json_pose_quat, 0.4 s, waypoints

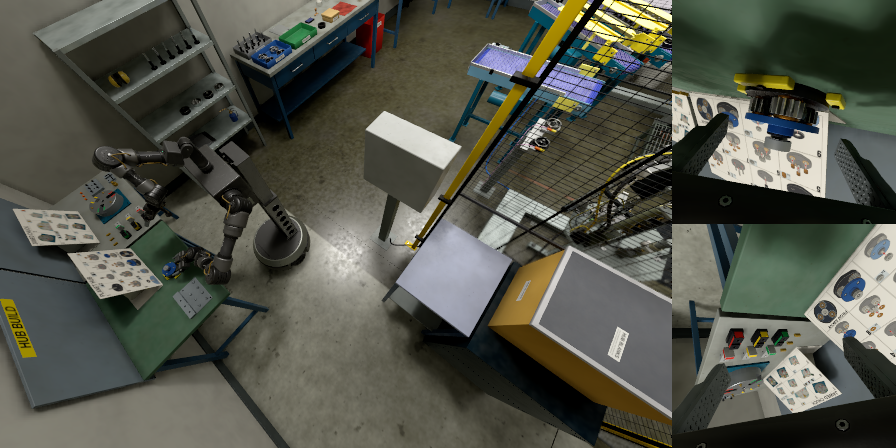R 490 -227 1102, 59 -39 -71, 69 69 20, 110. L 610 21 915, 80 -44 -42, 48 88 0, 104. Base. Camera 81 1108 2245, -25 -35 -90, -69 72 -9
{"right": {"position": [0.490, -0.227, 1.102], "rotation": [0.376, 0.387, 0.840, -0.056], "gripper": 0.110}, "left": {"position": [0.610, 0.021, 0.915], "rotation": [0.523, 0.208, 0.815, -0.135], "gripper": 0.104}, "base": [0.000, 0.000, 0.000]}

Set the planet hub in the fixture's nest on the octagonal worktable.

{"left": {"position": [0.656, -0.005, 0.899], "rotation": [0.523, 0.213, 0.814, -0.133]}}
